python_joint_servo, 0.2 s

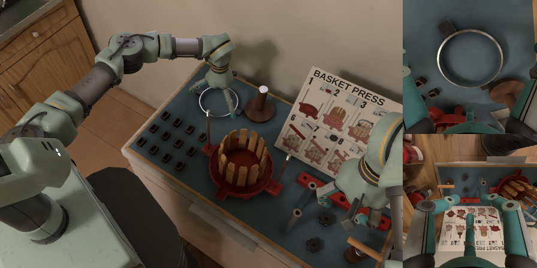R joints 121 46 -97 91 -117 132 102, 488 -286 363, 0 0 -100, 23 97 0, 44, tips 0 -30 146, 26 15 146, -26 15 147. L joints 86 29 -100 59 -115 93 18, 631 260 61, 0 0 -100, 96 29 0, 142, tips 0 109 127, 95 -55 129, -96 -55 128. Torso joints 409. Base. Camera 141 -289 990, 31 42 -85, 78 -63 -3
right.servo_j([2.108, 0.805, -1.693, 1.594, -2.036, 2.302, 1.779])
right.gripper.move(0.044)
right.move_thumb(0.000, -0.030, 0.146)
right.move_index(0.026, 0.015, 0.146)
right.move_middle(-0.026, 0.015, 0.147)
left.servo_j([1.501, 0.507, -1.738, 1.022, -2.012, 1.631, 0.322])
left.gripper.move(0.142)
left.move_thumb(0.000, 0.109, 0.127)
left.move_index(0.095, -0.055, 0.129)
left.move_middle(-0.096, -0.055, 0.128)
torso.move(0.409)
base.move(0.000, 0.000, 0.000)

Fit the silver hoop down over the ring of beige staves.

right.move_index(0.025, 0.015, 0.146)
right.move_middle(-0.026, 0.015, 0.146)
left.servo_j([1.497, 0.507, -1.736, 1.021, -2.012, 1.628, 0.322])
left.move_thumb(0.000, 0.108, 0.128)
left.move_index(0.094, -0.054, 0.130)
left.move_middle(-0.094, -0.054, 0.129)
